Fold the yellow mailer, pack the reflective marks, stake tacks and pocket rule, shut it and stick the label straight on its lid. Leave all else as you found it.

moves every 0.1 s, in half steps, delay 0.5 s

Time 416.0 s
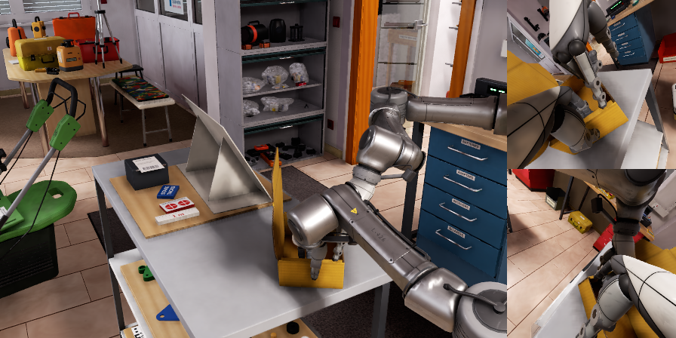C523 R555654487511599508420514442073t509490633i516611634m507547580r489543571e594601583 L531667479500600505491505401003t517459632i524440634m507439633r490438630e585630390

Ri503501500 Lt495469485
Lt495469485m499511494
Lt495469485
Lt495469485
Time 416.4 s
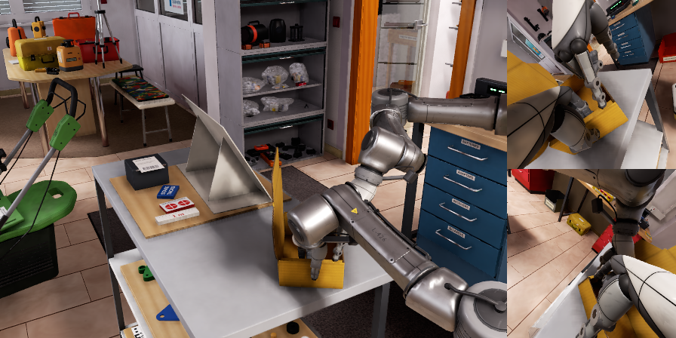C523 R555655487509599507420511441073t509490633i515612634m507547580r489543571e595603584 L531667479500600505491505401003t517459632i523440634m506439633r490438630e585630391

Ri501498501 Lt495469485
Ri501497501 Lt495469485
Lt495469485
Ri501496501 Lt494471486i499516492
R501536508 Lt492478491i500512495m499509496r499504498
R501536513i501495502 Lt492482493i500509496m499507496r499503499
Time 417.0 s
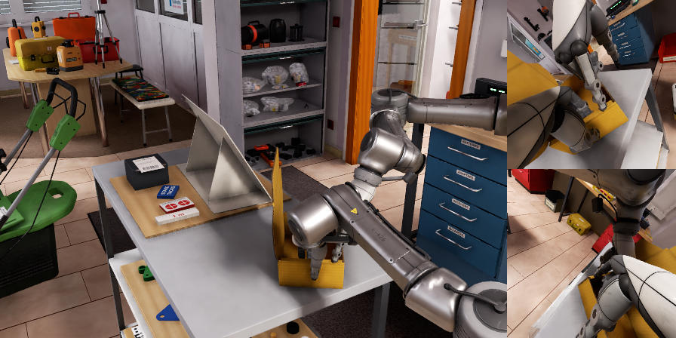C523 R554655487509599507420512441074t509490633i517614633m507547580r489543571e595603584 L531667479500600505491505401003t517459632i523440634m508439633r490438630e585630391

R502536514i501494502 Lt493484494i499507497
R501536513i500491503 Lt493486495i499506498m499505497r500502499
R501536511i499489503 Lt494487496i499505498
Ri498487504 Lt494488496m499505498
R501524506i498485504 L502504499t494489496i499505498m499505498r500502499
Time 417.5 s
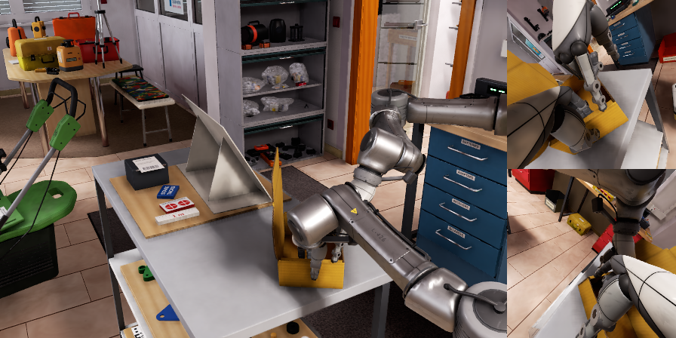C523 R554655487509599507420512441075t509490633i517615633m507547580r489543571e595603584 L531667479500600505491505401003t517459632i524440634m508439633r489438630e585630391

R500510504i498483504 L502498499t494490497i499504498m499504498r500501500
R500498500i498483504 L501496502t495491498i499504499r500501500
R504488498 Lt496493498i499503499m500503498r500501500
R504480500i498486503 Lt498498499i500502499m500502499r500501500
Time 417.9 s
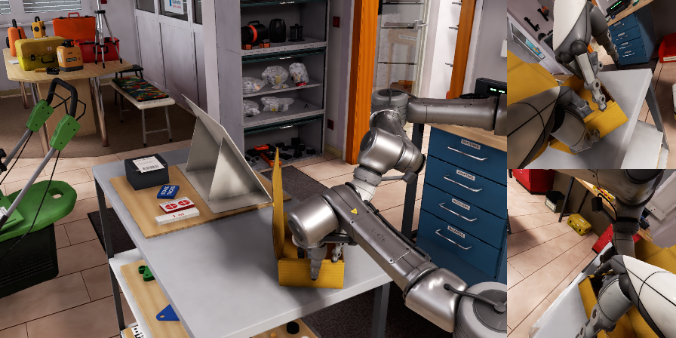C523 R554655488509599506420511441075t509490633i518616633m507547580r489543571e595603585 L531667479500600505491505401004t517459632i525439634m507438634r489438630e585630391

R505476502 L503498501t500500499i500501500m500501500
Ri500505499 Lr500500499
R504492500i500512498 Lt500500499i500499500m500499500
Ri501513497 Lr500499500
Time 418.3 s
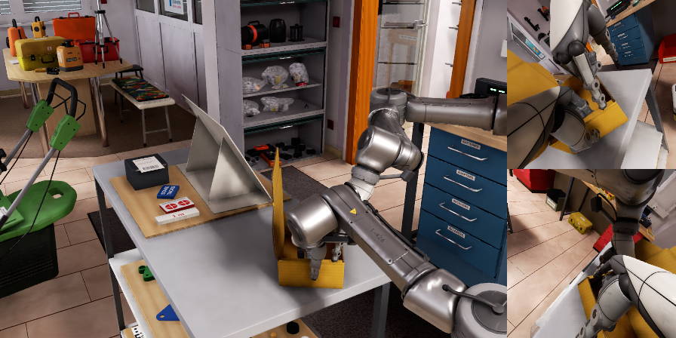C523 R554654487512599508420515441073t509490633i518611634m507547580r489543571e595601584 L530667479501600505491505401005t517459633i525438634m506438634r489437630e585630390

Lt500501500i500497499m500497499r500497500
Lt500502500r500497500
Ri500501500 Lt500501500
Lt500502500i500498500m500498500r500498500
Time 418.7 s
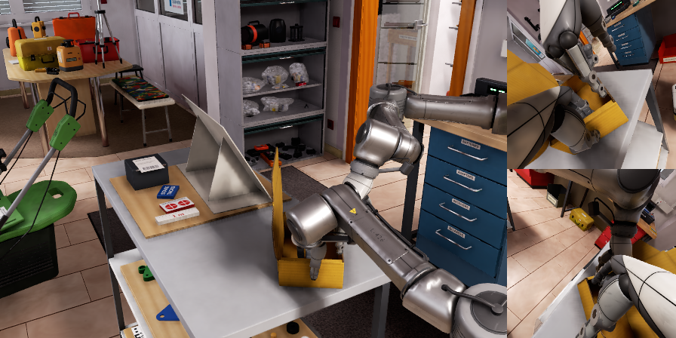C523 R554651487516598511420519443067t509490633i516599637m507547580r489543571e594598582 L530667479501600505491505401007t517461632i525438635m507437635r489437630e585630390

hold
hold
hold
Lt500499500
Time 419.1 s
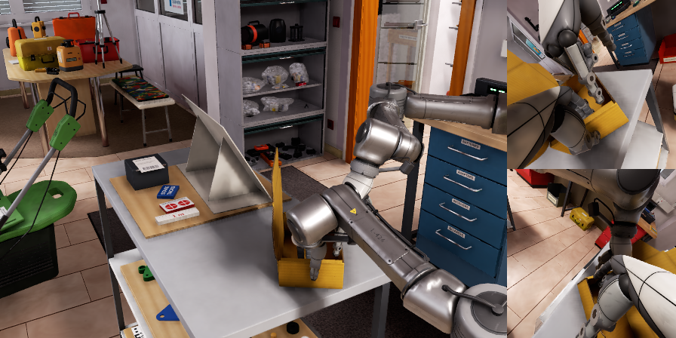C523 R554650487516598511420520443073t509490633i517612634m507547580r489543571e594597582 L530667479501600505492505400012t517463632i525434634m507434634r489434630e585630390

L503500501i500501500
L503502503m500501500
hold
L503500503i500501500
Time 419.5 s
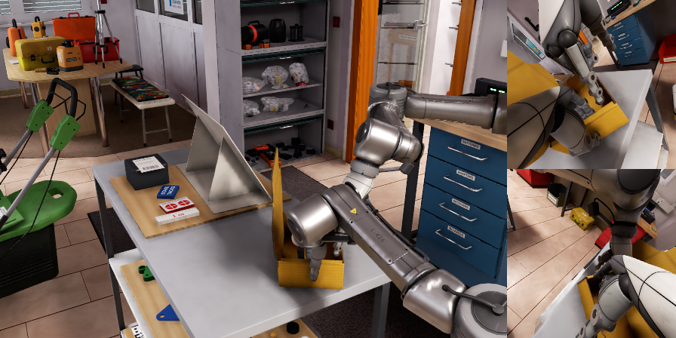C523 R554650487516598511420520443073t509490633i517612634m507547580r489543571e594597582 L530667479501600505492505400016t516464632i525432634m507432634r489432630e585630390

Lm500501500
Lt500499500
R502496504 Li501501500
R509466520 L503502501
R513428538e518452534 L503504501t500498499m500501500
R501406546499504503500 L505504502500502500500i500501500
R482404543498510505500 L505506502
R469404538498512505500 L503506501t500498500i499501500
